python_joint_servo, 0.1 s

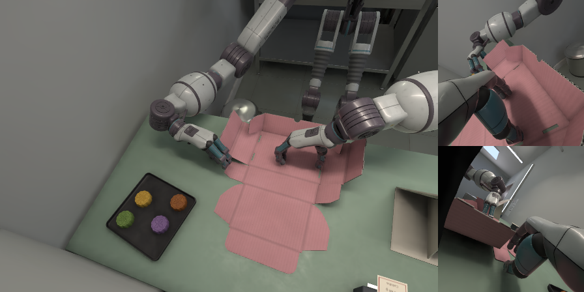R joints 75 29 -1 56 92 -91 -73, 875 -352 919, 19 54 -82, 29 77 57, 30, tips 21 33 153, 30 83 155, 6 83 155. L joints 109 23 -85 82 95 -55 -39, 802 -102 905, 16 1 -99, -1 100 0, 90, tips 22 -3 153, 30 -113 155, 6 -113 155. Torso joints 413. Base. Camera 1261 -118 1654, -49 -29 -82, -32 94 -14
right.servo_j([1.317, 0.499, -0.010, 0.983, 1.604, -1.584, -1.280])
right.gripper.move(0.030)
right.move_thumb(0.021, 0.033, 0.153)
right.move_index(0.030, 0.083, 0.155)
right.move_middle(0.006, 0.083, 0.155)
left.servo_j([1.896, 0.406, -1.477, 1.426, 1.651, -0.951, -0.686])
left.gripper.move(0.090)
left.move_thumb(0.022, -0.003, 0.153)
left.move_index(0.030, -0.113, 0.155)
left.move_middle(0.006, -0.113, 0.155)
torso.move(0.413)
base.move(0.000, 0.000, 0.000)

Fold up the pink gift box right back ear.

right.servo_j([1.321, 0.499, -0.012, 0.975, 1.602, -1.584, -1.284])
right.move_index(0.030, 0.084, 0.155)
left.servo_j([1.900, 0.391, -1.494, 1.414, 1.635, -0.961, -0.677])
left.gripper.move(0.093)
left.move_index(0.031, -0.119, 0.155)
